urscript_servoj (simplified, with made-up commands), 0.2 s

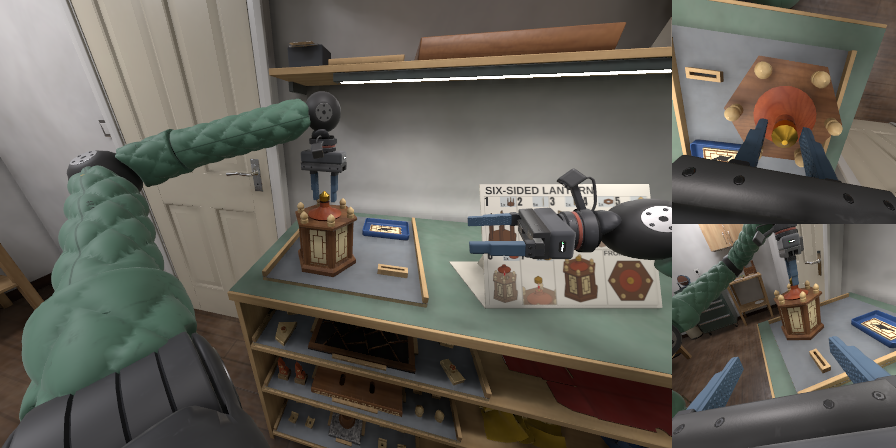R joints 85 34 -73 117 -45 39 -43, 583 148 217, -30 92 -26, 95 31 0, 110. L joints -2 102 26 121 113 -103 -118, 523 511 219, 0 -1 -100, -43 90 0, 42. Torso joints 458. Base. Camera 124 69 419, 64 64 -43, 71 -71 0
right: servoj([1.4869, 0.6018, -1.2764, 2.0399, -0.7791, 0.6793, -0.7472])
right: rq_move(1)
left: servoj([-0.0291, 1.7725, 0.4483, 2.1143, 1.9677, -1.8032, -2.0555])
left: rq_move(158)
set_torso([0.458])
set_base([0.000, 0.000, 0.0000])

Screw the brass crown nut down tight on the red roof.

left: servoj([-0.0119, 1.7805, 0.4273, 2.1122, 1.9712, -1.7948, -1.5810])
set_base([0.000, 0.000, 0.0001])
